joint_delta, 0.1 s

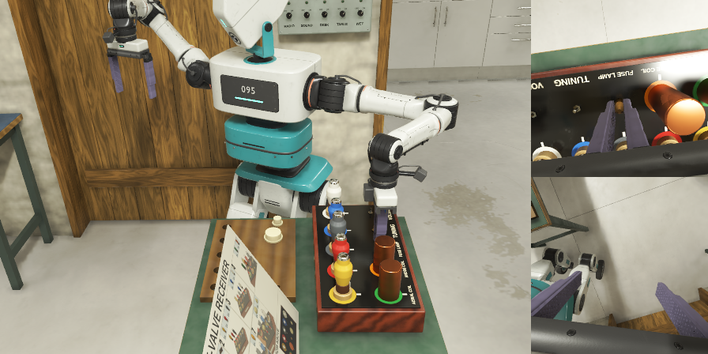R joints 24 126 10 118 -42 102 -151, 254 -359 1145, 0 0 -100, 0 -100 0, 128. L joints 105 92 -102 106 -90 93 -49, 356 499 907, 0 0 -100, 89 46 1, 15. Torso joints 325. Base. Camera 1426 815 1724, -74 -45 -50, -49 87 -5

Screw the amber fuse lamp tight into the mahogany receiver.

R499501501499500500500500 L481496515498501499237496 B500500500
